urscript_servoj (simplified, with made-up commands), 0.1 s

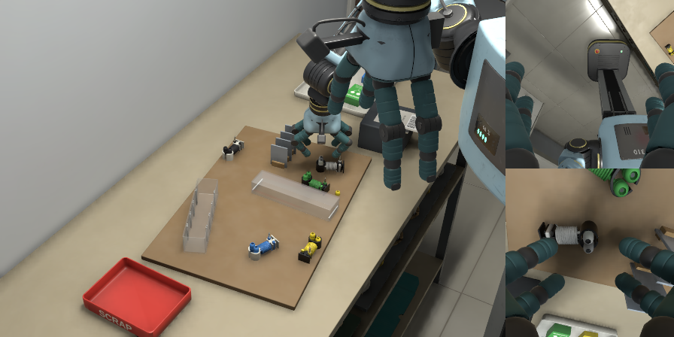R joints 61 113 -107 124 65 -54 44, 197 -495 67, -8 -13 -99, 91 -40 -2, 48, tips 18 -33 119, 19 31 117, -19 31 117, -19 -31 117. L joints 155 10 -147 47 -24 115 -72, 462 197 634, 0 0 -100, 0 -100 0, 112, tips 19 66 131, 19 -66 131, -19 -66 131, -19 66 131. Torso joints 777. Base. Camera 766 705 1040, -25 -75 -61, -95 32 0
right: servoj([1.0606, 1.9636, -1.8651, 2.1561, 1.1392, -0.9498, 0.7737])
right: rq_move(144)
right: set_thumb([0.018, -0.033, 0.119])
right: set_index([0.019, 0.031, 0.117])
right: set_middle([-0.019, 0.031, 0.117])
right: set_ring([-0.019, -0.031, 0.117])
left: servoj([2.7101, 0.1730, -2.5579, 0.8120, -0.4106, 2.0080, -1.2616])
left: rq_move(0)
left: set_thumb([0.019, 0.066, 0.131])
left: set_index([0.019, -0.066, 0.131])
left: set_middle([-0.019, -0.066, 0.131])
left: set_ring([-0.019, 0.066, 0.131])
set_torso([0.777])
set_base([0.000, 0.000, 0.0000])

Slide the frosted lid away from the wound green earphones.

right: servoj([1.0410, 1.8685, -1.7976, 2.1622, 1.1755, -0.9623, 0.4402])
right: rq_move(113)
right: set_thumb([0.018, -0.040, 0.122])
right: set_index([0.019, 0.039, 0.123])
right: set_middle([-0.019, 0.039, 0.123])
right: set_ring([-0.019, -0.040, 0.123])
set_base([0.000, 0.000, 0.0004])
